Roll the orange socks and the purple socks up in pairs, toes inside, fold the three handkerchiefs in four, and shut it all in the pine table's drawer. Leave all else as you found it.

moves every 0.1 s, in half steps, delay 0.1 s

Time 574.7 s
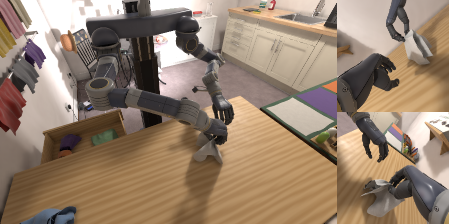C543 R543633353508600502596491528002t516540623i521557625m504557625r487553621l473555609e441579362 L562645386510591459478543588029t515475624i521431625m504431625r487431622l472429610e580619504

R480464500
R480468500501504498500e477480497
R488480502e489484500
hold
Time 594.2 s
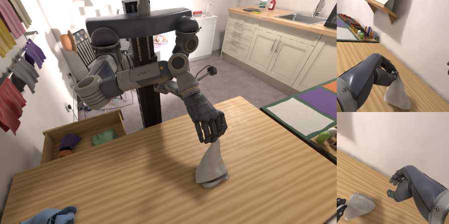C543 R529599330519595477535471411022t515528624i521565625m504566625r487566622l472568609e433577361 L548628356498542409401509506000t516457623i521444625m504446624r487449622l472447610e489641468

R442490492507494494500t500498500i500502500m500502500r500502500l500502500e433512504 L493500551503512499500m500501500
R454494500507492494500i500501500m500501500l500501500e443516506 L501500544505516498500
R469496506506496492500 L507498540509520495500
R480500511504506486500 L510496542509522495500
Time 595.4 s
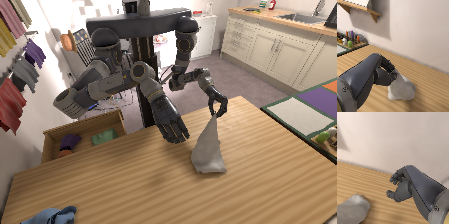C543 R510601334545588483520472406026t515526624i521567625m504567625r487568622l472570609e408593365 L551624378471558424414519547000t515457623i521444625m504447624r487449622l472447610e514650484

R487522520503510484500 L514446487511518470500
R487526520503510484500 L514440482513518471500
R486526518505510485500 L515436480513518471500
R485526520505510485500 L516434479511518470500
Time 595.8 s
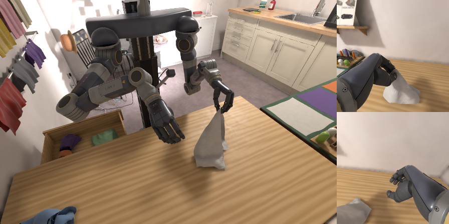C543 R507606338554582481508472404026t515526624i521567625m504567625r487568622l472570609e404601369 L554613376476571433428533561000t515457623i521444625m504447625r487449622l472447610e542649473

R487526520505512485500 L512434477510518472500
R487526520505512485500e489540526 L510438478510518472500
R487526520503510484500e487540529 L506446476509510474500
R487528520503510484500e488544534 L502450475506496476500
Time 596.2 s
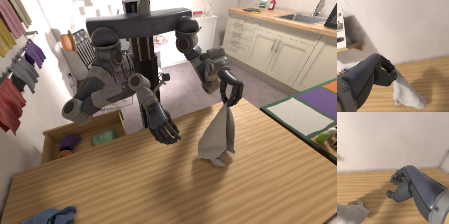C543 R505612341562576479497475403026t515526624i521567625m504567625r487568622l472570609e402611375 L557600371484580443445541573000t515457623i521444625m504447625r487449622l472447610e567636459

R487528520505510485500 L493452471502488479500
R487528520505512485500 L484454467502486481500
R488528519505512485500 L479454463503486484500
R488528519503510484500 L474456460503486482500
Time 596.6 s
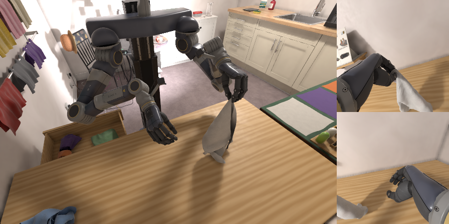C543 R503618346569568475486479403026t515526624i521567625m504567625r487568622l472570609e399621383 L557590364501584446448547571000t515457623i521444625m504446625r487449622l472447610e575622445

R488526519503510484500 L470458459503486482500
R488524519505510485500e494534545 L468458458502486481500
R490522518505510485500e494528543 L470458459502488481500
R491522516505512485500e495528546 L471460461503488482500
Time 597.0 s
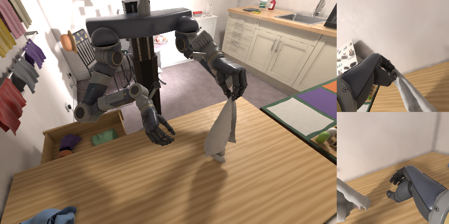C543 R500624349575560471476484404026t515526624i521567625m504567625r487568622l472570609e398631394 L551581355518584449447552567000t515457623i521444625m504446625r487449622l472447610e574608429

R491520516503512484500e497528547 L472466464503486482500
R491518516503510484500 L476468466502486481500
R493512512503508488500 L484476478501490487500
L492488492
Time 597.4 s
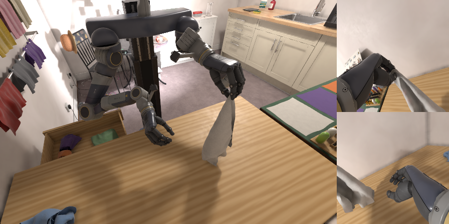C543 R499628352579551466466490407026t515526624i521567625m504567625r487568622l472570609e397637405 L546573346535581453449558563000t515457623i521444625m504446625r487449622l472447610e568595417

R500502504
L503500503
hold
hold
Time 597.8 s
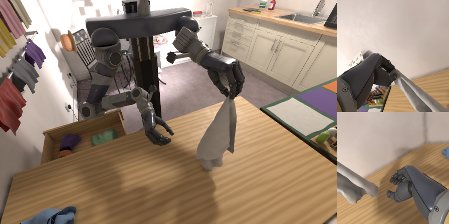C543 R498629353579550465464491407026t515526624i521567625m504567625r487568622l472570609e397638407 L545572345537581454448559562000t515457623i521444625m504446625r487449622l472447610e566593416

hold
hold
hold
hold
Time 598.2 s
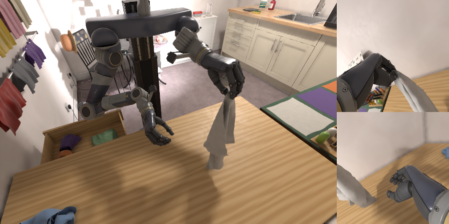C543 R498629353579550465464491407026t515526624i521567625m504567625r487568622l472570609e397638407 L545572345537581454449559562000t515457623i521444625m504446625r487449622l472447610e566594416

hold
hold
hold
hold
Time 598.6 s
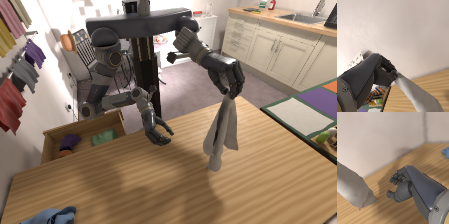C543 R498629353579550465464491407026t515526624i521567625m504567625r487568622l472570609e397638407 L545572345537581454449559562000t515457623i521444625m504446625r487449622l472447610e566594416

hold
hold
hold
hold
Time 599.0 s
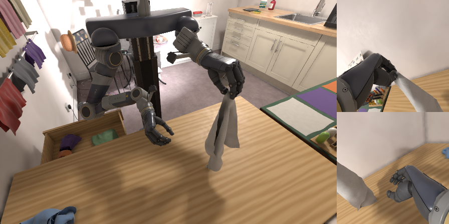C543 R498629353579550465464491407026t515526624i521567625m504567625r487568622l472570609e397638407 L545572345537581454449559562000t515457623i521444625m504446625r487449622l472447610e566594416

hold
hold
hold
hold
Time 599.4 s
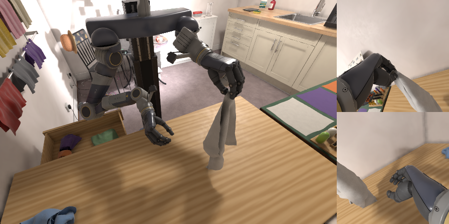C543 R498629353579550465464491407026t515526624i521567625m504567625r487568622l472570609e397638407 L545572345537581454449559562000t515457623i521444625m504446625r487449622l472447610e566594416

hold
hold
hold
hold
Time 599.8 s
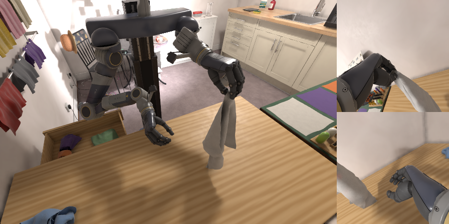C543 R498629353579550465464491407026t515526624i521567625m504567625r487568622l472570609e397638407 L545572345537581454449559562000t515457623i521444625m504446625r487449622l472447610e566594416

hold
hold
hold
hold
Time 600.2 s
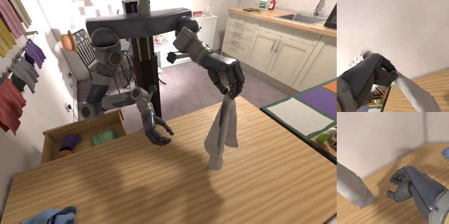C543 R498629353579550465464491407026t515526624i521567625m504567625r487568622l472570609e397638407 L545572345537581454449559562000t515457623i521444625m504446625r487449622l472447610e566594416

hold
hold
hold
hold
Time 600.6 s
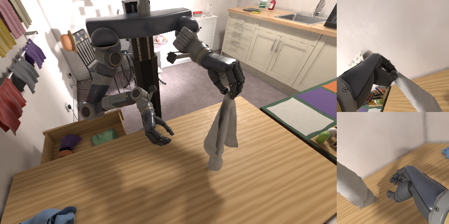C543 R498629353579550465464491407026t515526624i521567625m504567625r487568622l472570609e397638407 L545572345537581454449559562000t515457623i521444625m504446625r487449622l472447610e566594416

hold
hold
hold
hold
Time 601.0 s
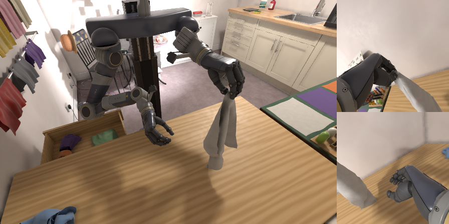C543 R498629353579550465464491407026t515526624i521567625m504567625r487568622l472570609e397638407 L545572345537581454449559562000t515457623i521444625m504446625r487449622l472447610e566594416

hold
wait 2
R498498499500492500500 L496498505501516498500e518504514
R496498498500486500500 L492496508501532498500
R494496498499484502500 L492496509500538500500
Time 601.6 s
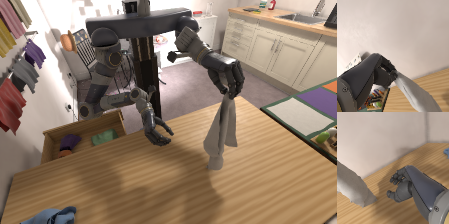C543 R498629352581550468468491406026t515526624i521567625m504567625r487568622l472570609e395637406 L544572345534581452454559567000t515457623i521444625m504446625r487449622l472447610e568594417

R494498499499482502500 L492496509499538502500
R494498498500482500500 L491496507499538502500
R494498498500484500500 L491496507500538500500
R493498497499484502500 L492496508500536500500i500507498e523518532
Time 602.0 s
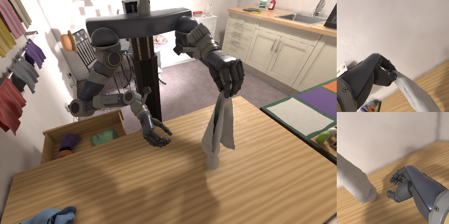C543 R497628352584550479481491402026t515526624i521567625m504567625r487568622l472570609e387630404 L542571346518581444475559577000t515457623i521444625m504446625r487449622l472447610e573599424

R494498498499484502500 L492498508499536502500
R494498498500484500500 L492498508499538502500t501494498r500501500
R494496498500484500500 L491498505500538500500l500501500
R494498498499484502500 L491496505498538499500
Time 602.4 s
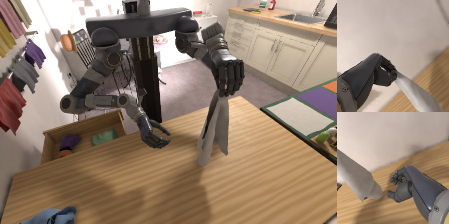C543 R496628351585551489493491401026t515526624i521567625m504567625r487568622l472570609e380623401 L539571347502581441497559581000t515457623i521445625m504447625r487450622l472447610e577604430

R494498498500484500500 L491496505500538500500
R494498498500482500500 L493496506500536500500
R494498498499482502500 L491496505499536502500
R494498498499484502500 L491498505499538502500
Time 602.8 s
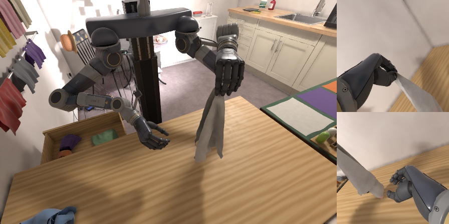C543 R495628351586551500506491401026t515526624i521567625m504567625r487568622l472570609e375612398 L537570348486581443520559578000t515457623i521445625m504447625r487450622l472448610e579606434

R496496498502484501500 L491498505500538500500
R496498498500484500500 L491496505500538500500
R494498498500484500500 L489496504500538500500
R494498498500484500500 L489498504500538500500
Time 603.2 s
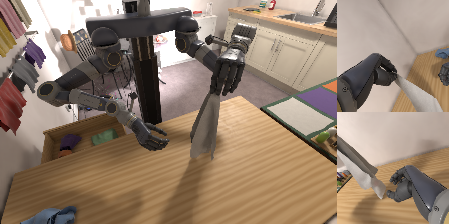C543 R494628350585552511518491402026t515526624i521567625m504567625r487568622l472570609e371600393 L535570348469581450541559569000t515457623i521445625m504447625r487450622l472448610e579606434

R494496498499484502500 L491496505500536500500
R496498498499484502500 L491496505500536500500
R496498498500484500500 L491498505500534500500
R496496498500490500500 L494498504500522500500e497486488
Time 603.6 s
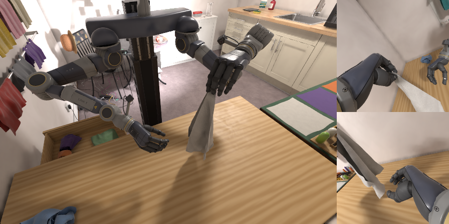C543 R493628350582553521530491405026t515526624i521567625m504567625r487568622l472570609e371586388 L532569349457581460559559555000t515457623i521445625m504447625r487450622l472448610e577604430

hold
hold
hold
R501500503 L499500502
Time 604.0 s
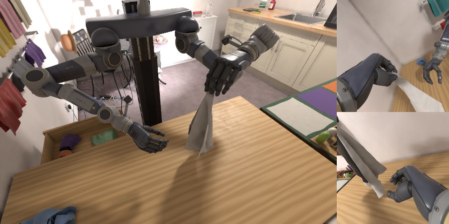C543 R492627350582553523533491406026t515526624i521567625m504567625r487568622l472570609e372581386 L531569349454581463562559551000t515457623i521445625m504447625r487450622l472448610e577602429

hold
L499502502
hold
hold
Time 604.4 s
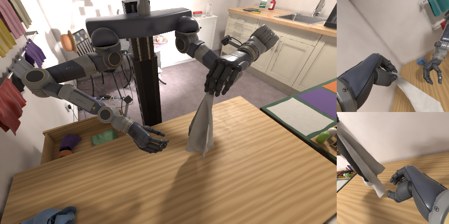C543 R493627349582553523533491406026t515526624i521567625m504567625r487568622l472570609e372581386 L531570349454581463562559552000t515457623i521445625m504447625r487450622l472448610e577602429

L499498502
hold
hold
hold
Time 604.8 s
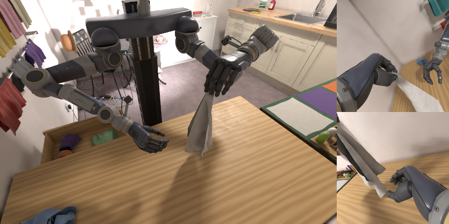C543 R493627350582553523533491406026t515526624i521567625m504567625r487568622l472570609e372581386 L531570349454581463562559552000t515457623i521445625m504447625r487450622l472448610e577602429

hold
hold
hold
hold
